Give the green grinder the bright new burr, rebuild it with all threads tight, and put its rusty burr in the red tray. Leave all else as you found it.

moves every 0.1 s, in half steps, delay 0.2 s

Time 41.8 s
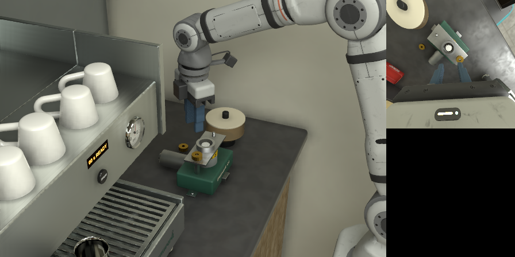C533 R500679522500600501526501403034e569585471

R502576484500592500500
R501564494500558500500
R500542498500520500481
R500520500
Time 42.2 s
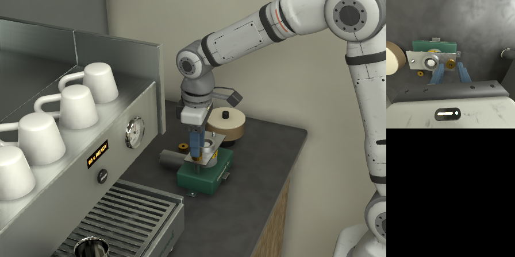C533 R501694517500600500465500406034e566587472

R500508500500500500500
hold
hold
hold
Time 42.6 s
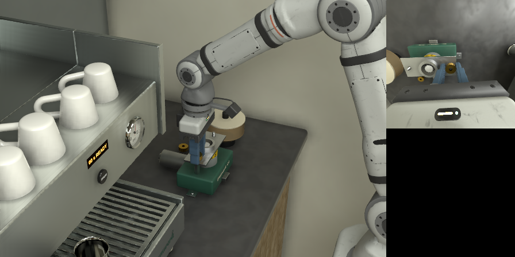C533 R501696517500600500463500407025e565587473

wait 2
R500500500500450500500
R500500500500400500500
R500500500500380500500
R500500498500380500500
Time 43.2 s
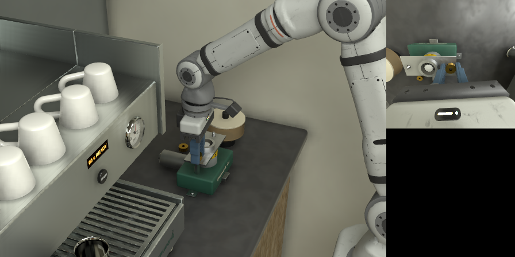C533 R501696518500600500487500401025e565587473

R500500498500380500500
R500500498498378500500
R501500496498378500500
R501500496498380500500
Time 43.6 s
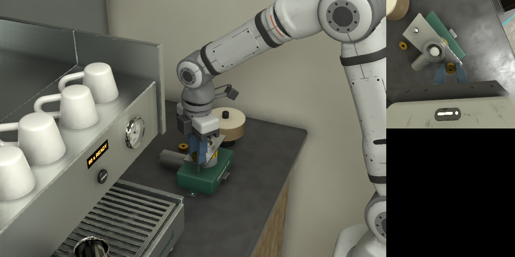C533 R501696518500600500569500428025e565587473

R503500496498380498500
R503500496500378498500
R503500496498378498500
R505500497498378498500
